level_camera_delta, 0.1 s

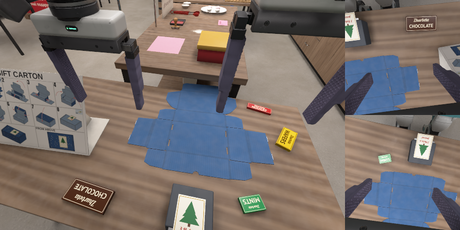R 149 180 186, 0 100 0, -98 0 18, 128. L -139 234 272, 0 100 0, -98 0 18, 128. Base. Head 10 46. Camera 562, 0 72 69, 100 0 0

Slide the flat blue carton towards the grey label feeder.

R501499499500500500500 L501500500500500500500 B505500512
